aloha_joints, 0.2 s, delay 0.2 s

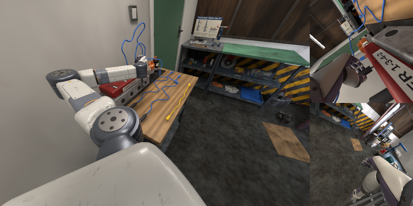R joints 77 35 -62 109 51 -98 61, 574 -118 138, 0 0 -100, 100 0 0, 96, tips 15 -12 123, 21 106 124, 4 106 125, -13 107 122, -28 104 102. L joints 92 118 -97 114 5 -66 3, 288 785 182, -30 94 -14, -95 -29 7, 14, tips 16 -32 124, 22 -62 126, 3 -61 126, -12 -55 121, -27 -56 109. Torso joints 565. Base. Head 64 43. Camera 86 72 482, 32 66 -68, 90 -44 0
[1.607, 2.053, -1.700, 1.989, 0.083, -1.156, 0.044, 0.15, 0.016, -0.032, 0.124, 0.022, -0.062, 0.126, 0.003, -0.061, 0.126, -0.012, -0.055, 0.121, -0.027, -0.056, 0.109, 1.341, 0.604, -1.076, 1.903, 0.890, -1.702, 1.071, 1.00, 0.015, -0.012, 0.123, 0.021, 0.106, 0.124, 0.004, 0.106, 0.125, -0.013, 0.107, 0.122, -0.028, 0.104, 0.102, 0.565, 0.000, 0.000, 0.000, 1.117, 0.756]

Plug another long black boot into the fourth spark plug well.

[1.599, 2.043, -1.760, 1.961, 0.062, -1.128, 0.110, 0.00, 0.022, -0.080, 0.095, 0.020, -0.033, 0.113, 0.005, -0.043, 0.118, -0.012, -0.051, 0.119, -0.027, -0.055, 0.109, 1.345, 0.592, -1.080, 1.894, 0.888, -1.707, 1.072, 1.00, 0.015, -0.012, 0.123, 0.021, 0.106, 0.124, 0.004, 0.106, 0.125, -0.013, 0.107, 0.122, -0.028, 0.104, 0.102, 0.565, 0.000, 0.000, 0.000, 1.117, 0.756]
